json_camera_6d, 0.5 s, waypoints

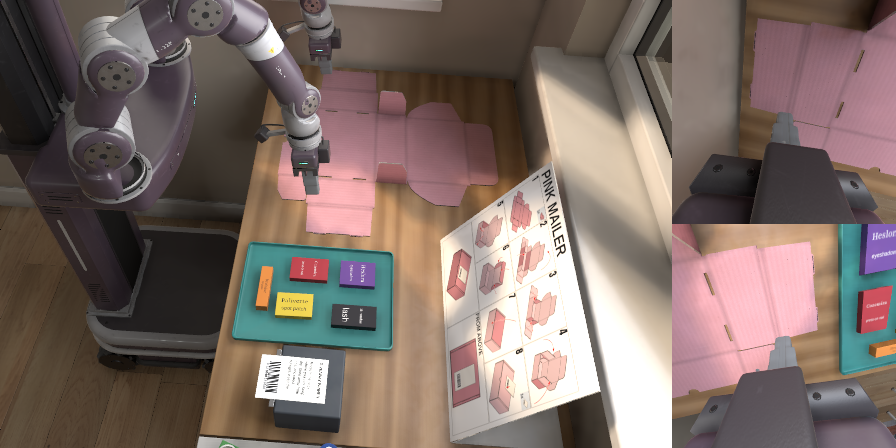R -50 -76 1258, 9 70 71, -6 72 -70, 0. L -24 -390 1496, 10 50 86, -7 87 -49, 0. Base. Camera 1766, 4 -60 -80
{"right": {"position": [-0.050, -0.076, 1.258], "rotation": [0.995, -0.018, -0.102, -0.059, 0.717, -0.695], "gripper": 0.000}, "left": {"position": [-0.024, -0.390, 1.496], "rotation": [0.992, 0.005, -0.123, -0.065, 0.868, -0.492], "gripper": 0.000}, "base": [0.000, 0.000, 0.000]}

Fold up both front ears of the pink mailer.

{"right": {"position": [-0.096, -0.048, 1.293], "rotation": [0.998, 0.004, -0.066, -0.051, 0.690, -0.722], "gripper": 0.000}, "left": {"position": [-0.069, -0.367, 1.537], "rotation": [0.995, 0.029, -0.094, -0.068, 0.890, -0.450], "gripper": 0.000}, "base": [0.000, 0.000, -0.001]}
